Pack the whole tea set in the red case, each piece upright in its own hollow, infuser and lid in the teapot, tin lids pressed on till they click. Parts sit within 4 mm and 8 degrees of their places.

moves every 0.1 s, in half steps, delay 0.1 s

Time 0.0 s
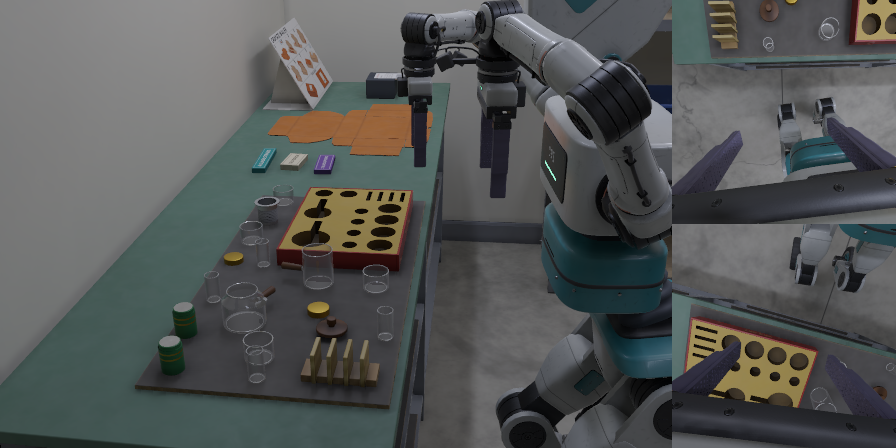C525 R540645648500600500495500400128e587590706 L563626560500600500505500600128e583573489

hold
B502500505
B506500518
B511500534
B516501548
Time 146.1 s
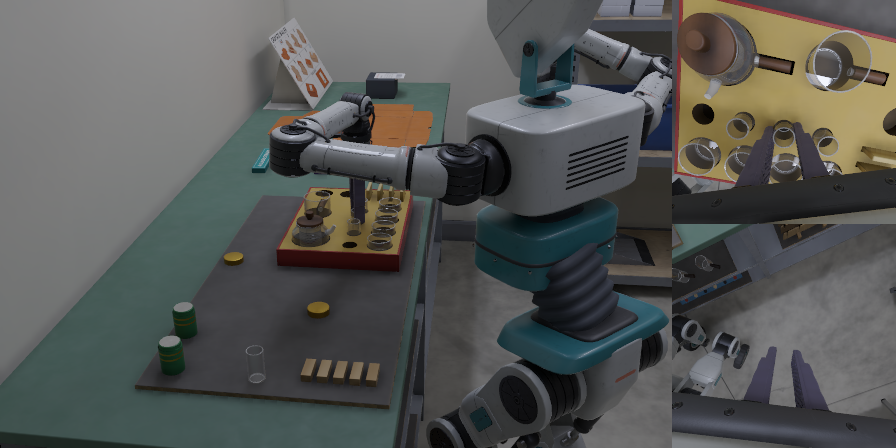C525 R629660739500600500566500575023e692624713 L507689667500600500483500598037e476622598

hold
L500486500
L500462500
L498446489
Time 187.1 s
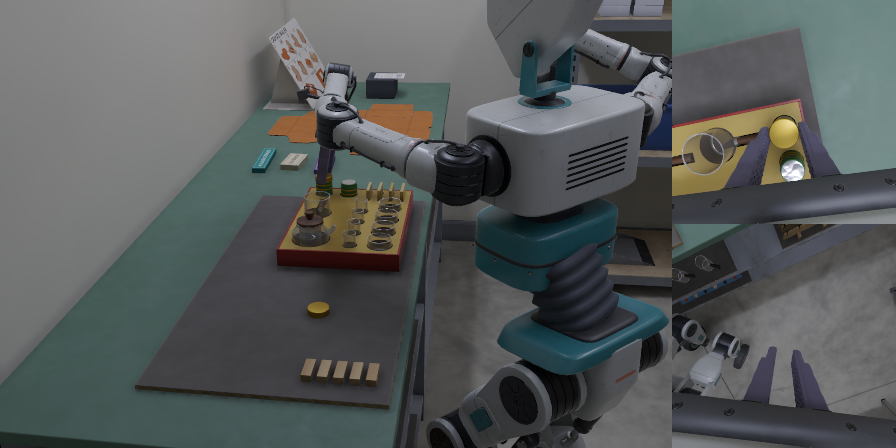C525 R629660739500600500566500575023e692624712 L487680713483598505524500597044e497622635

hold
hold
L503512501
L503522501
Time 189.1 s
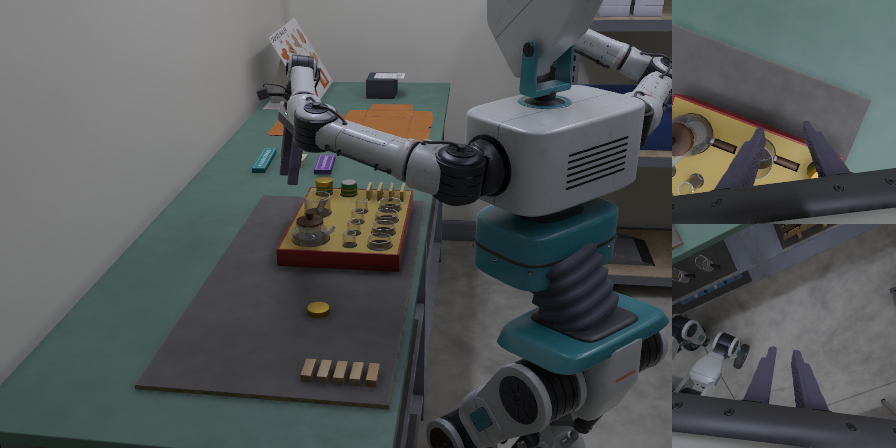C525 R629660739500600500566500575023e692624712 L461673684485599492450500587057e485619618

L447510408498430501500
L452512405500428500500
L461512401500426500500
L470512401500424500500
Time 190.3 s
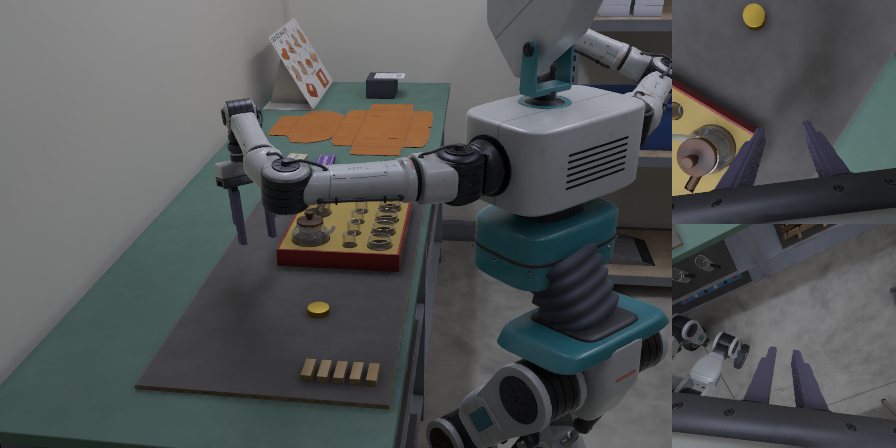C525 R629660739500600500566500575023e692624712 L455682620510599487420500440057e476628559

L553518412499432498500
L559518413499434498500
L564516417499436498500
L566518421501438497500
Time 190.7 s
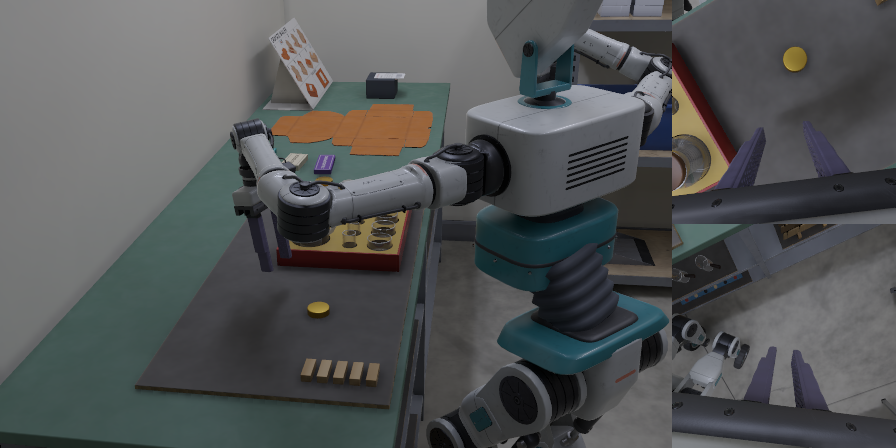C525 R629660739500600500566500575023e692624712 L468686600515599493460499408057e486629536

Re500498500 L570520423501442497500e577508409
L571520429499446498500e585512418
L559520444499456498500
L542520462501470497500
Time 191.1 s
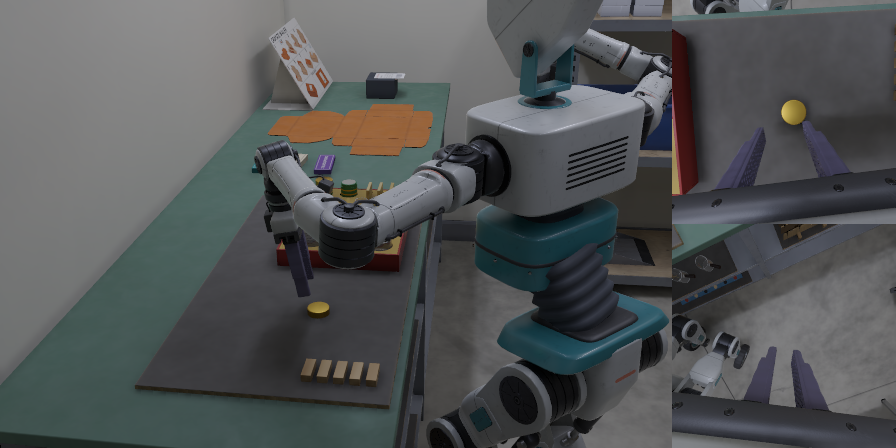C525 R629660739500600500566500575023e692623712 L482690584516599500500500400057e504630517

L522512479501484497500
hold
L500500500
hold
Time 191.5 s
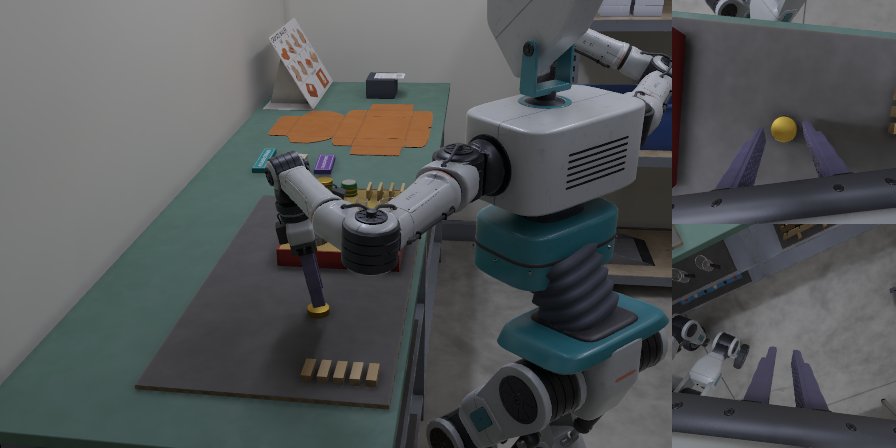C525 R629660739500600500566500575023e692623712 L485692582517598502508500400057e508630514

L500504500
L498524501
L499542503
L500536500
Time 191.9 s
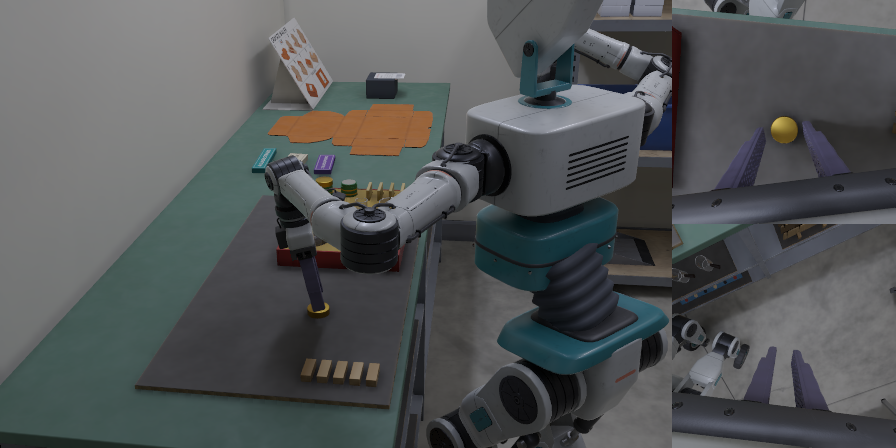C525 R629660739500600500566500575023e692623712 L485697582518598501508500400057e508630514

L500522500
hold
hold
hold
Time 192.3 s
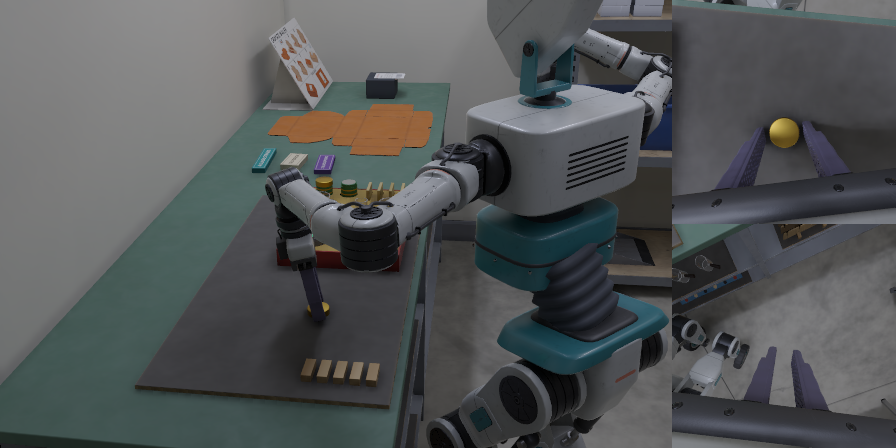C525 R629660739500600500566500575023e692623712 L485700582518598502507500400057e508629514

L500500500500500500476
hold
hold
hold
hold
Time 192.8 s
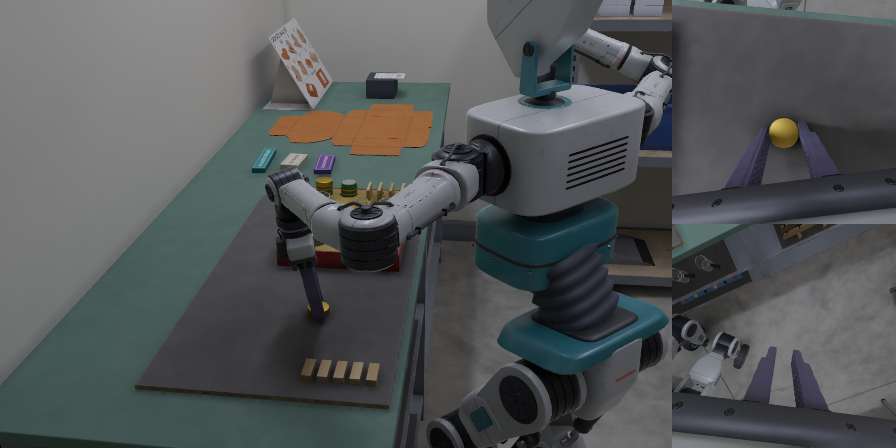C525 R629660739500600500566500575023e692623712 L485700582518598501507500400044e508629514

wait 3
L502480506e497508502
L503460517
L506450543
L509450570500498500500
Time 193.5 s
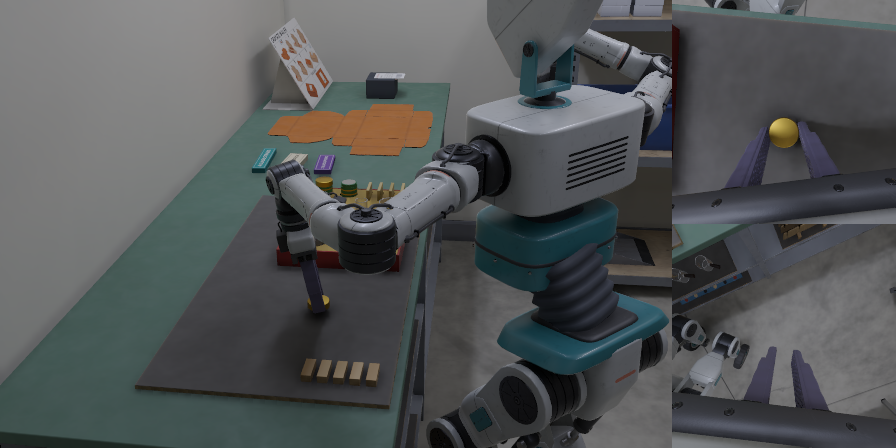C525 R629660739500600500566500575023e692623712 L486692587517599502507500400044e504630517

L511452585
L513454591499498498500
L512456594
L512458594500498500500
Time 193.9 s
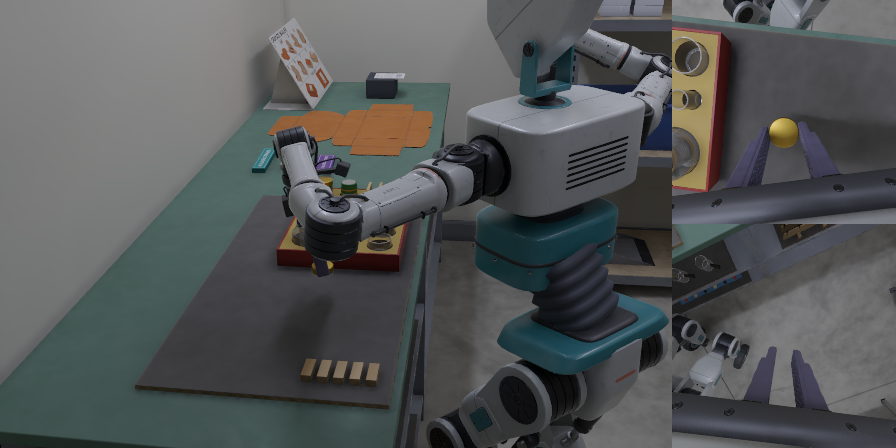C525 R629660739500600500566500575023e692623712 L488683604517598501509499400044e488629533

L514458593
L513458591503498501500
L512460594503496501500e462482590
L512466594e469474597
